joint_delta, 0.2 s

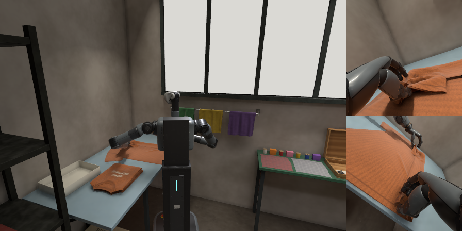R joints 29 34 -52 115 47 -64 -4, 462 32 825, 0 0 -100, 34 94 0, 35, tips 17 21 123, 26 73 125, 6 73 125, -15 73 121. L joints -13 68 -15 94 59 9 21, 566 493 843, 60 -24 -76, -80 -12 -59, 30, tips 16 -23 124, 26 -70 125, 6 -70 125, -15 -70 121. Torso joints 646. Base. Camera -1417 60 1680, 97 -3 -26, -3 -100 -1

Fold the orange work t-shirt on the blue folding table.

R498503501502501500499506t500495500i501505500m500505500r499505500 L498500503502500498500505t500504500i501496500m500496500r499496500 B500500500
